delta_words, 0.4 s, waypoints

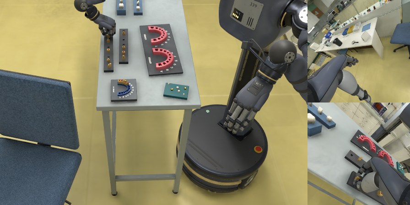R -190 1149 1449, 1 100 0, 100 -1 8, 2, tips 15 34 124, 16 58 125, 7 43 71, -10 40 63, -21 40 56. L 287 844 701, 0 100 0, 73 0 69, 96, tips 15 12 123, 21 -106 124, 4 -106 125, -13 -107 122, -28 -104 102. Base. Camera 1178, 2 75 66, 100 -3 0

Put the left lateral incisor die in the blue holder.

R left 1 up 12 close 2t501508498i501491497m500500495r500501496l500500497 L right 0 B500500500
